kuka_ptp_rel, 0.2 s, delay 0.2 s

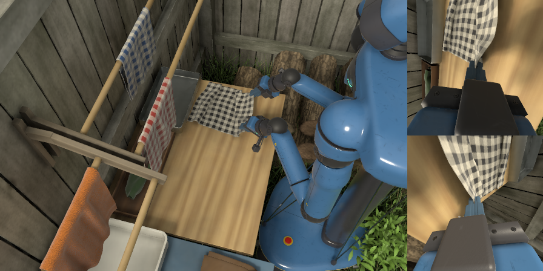R joints 3 -21 128 2 -66 -99, 444 -226 66, 65 0 -76, 75 11 65, 2. L joints -46 -11 119 -19 -68 -42, 419 -41 68, 65 -25 -72, -76 -11 -65, 4. Torso joints 667. Base. Camera 155 811 1423, 25 -47 -85, -91 -41 -5

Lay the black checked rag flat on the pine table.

R: PTP_REL {A1 0.92, A2 -2.14, A3 0.90, A4 0.18, A5 -2.30, A6 -1.03}
R: GRIP(3.4)
L: PTP_REL {A1 -2.55, A2 -0.96, A3 0.20, A4 0.71, A5 -2.47, A6 3.40}
L: GRIP(0.5)
